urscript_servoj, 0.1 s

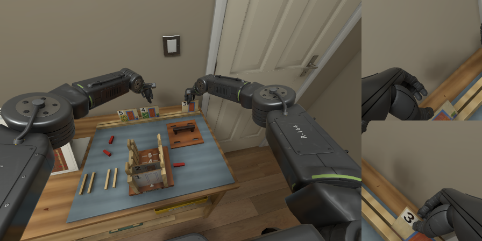R joints 90 26 -110 49 101 -34 17, 736 -186 106, 3 16 -99, 99 16 6, 0, tips 13 33 105, 17 46 105, 3 44 106, -11 41 103, -24 41 92. L joints 97 6 -114 45 95 -40 38, 732 18 158, 3 -16 -99, -99 15 -5, 22, tips 13 -22 105, 18 -56 106, 3 -57 105, -10 -57 102, -23 -59 92. Torso joints 709. Base. Head -12 44. Camera 136 -18 563, 70 -15 -70, -21 -98 0
servoj([1.5761, 0.4514, -1.9123, 0.8585, 1.7639, -0.5963, 0.2915]) # right
rq_move(255) # right
set_thumb([0.013, 0.033, 0.105]) # right
set_index([0.017, 0.046, 0.105]) # right
set_middle([0.003, 0.044, 0.106]) # right
set_ring([-0.011, 0.041, 0.103]) # right
set_little([-0.024, 0.041, 0.092]) # right
servoj([1.6894, 0.1060, -1.9908, 0.7806, 1.6604, -0.6988, 0.6675]) # left
rq_move(187) # left
set_thumb([0.013, -0.022, 0.105]) # left
set_index([0.018, -0.056, 0.106]) # left
set_middle([0.003, -0.057, 0.105]) # left
set_ring([-0.010, -0.057, 0.102]) # left
set_little([-0.023, -0.059, 0.092]) # left
set_torso([0.709])
set_base([0.000, 0.000, 0.0000])
set_head([-0.2096, 0.7686])

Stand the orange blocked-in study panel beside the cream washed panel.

servoj([1.5758, 0.4518, -1.9126, 0.8588, 1.7639, -0.5961, 0.2936]) # right
set_thumb([0.014, 0.047, 0.099]) # right
set_index([0.017, 0.040, 0.103]) # right
set_middle([0.003, 0.039, 0.103]) # right
set_ring([-0.010, 0.038, 0.101]) # right
set_little([-0.023, 0.041, 0.092]) # right
servoj([1.6473, 0.0884, -1.9913, 0.7411, 1.6428, -0.6630, 0.6644]) # left
rq_move(186) # left
set_middle([0.003, -0.056, 0.105]) # left
set_base([0.000, 0.000, -0.0001])
